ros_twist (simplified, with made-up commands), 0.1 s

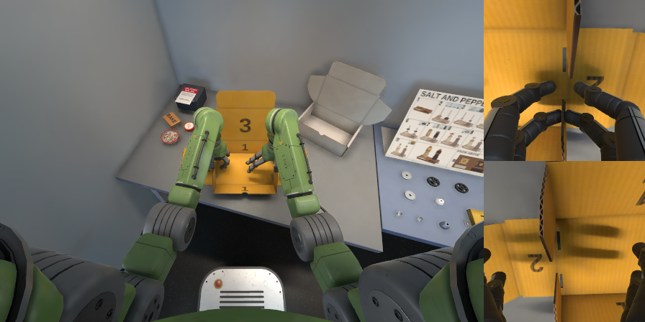R 511 -116 53, 1 0 -100, 3 100 0, 126, tips 18 -91 136, 18 86 139, -18 91 138, -18 -84 142. L 547 99 33, 6 -1 -100, 3 100 0, 20, tips 18 18 147, 18 -18 147, -18 -7 140, -18 6 139. Base. Head 0 57. Camera 102 0 733, 54 0 -84, 0 -100 0

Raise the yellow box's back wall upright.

right_twist: {linear: {x: 0.000, y: 0.000, z: 0.000}, angular: {x: 0.00, y: 0.00, z: 0.00}}
right_gripper: {position: 0.126}
right_thumb: {thumb_x: 0.000, thumb_y: 0.000, thumb_z: 0.000}
right_index: {index_x: 0.000, index_y: 0.000, index_z: 0.000}
right_middle: {middle_x: 0.000, middle_y: 0.000, middle_z: 0.000}
right_ring: {ring_x: 0.000, ring_y: 0.000, ring_z: 0.000}
left_twist: {linear: {x: 0.000, y: 0.000, z: 0.000}, angular: {x: 0.00, y: 0.00, z: 0.00}}
left_gripper: {position: 0.020}
left_thumb: {thumb_x: 0.000, thumb_y: 0.000, thumb_z: 0.000}
left_index: {index_x: 0.000, index_y: 0.000, index_z: 0.000}
left_middle: {middle_x: 0.000, middle_y: 0.000, middle_z: 0.000}
left_ring: {ring_x: 0.000, ring_y: 0.000, ring_z: 0.000}
cmd_vel: {linear: {x: 0.000, y: 0.000}, angular: {z: 0.00}}
head: {pan: 0.00, tilt: 0.00}
